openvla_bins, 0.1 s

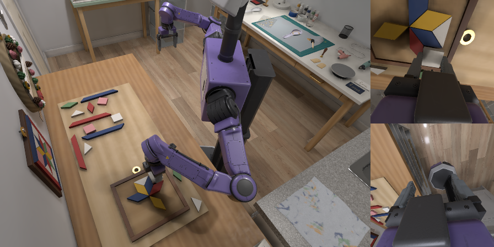R -111 -473 1347, -7 63 77, 89 -31 33, 94. L -128 218 944, -8 63 77, -50 -69 52, 48. Base. Camera 934, 7 -63 -77

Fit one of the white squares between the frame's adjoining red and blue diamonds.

128 128 128 128 128 128 255 128 128 128 128 128 128 103 128 128 128
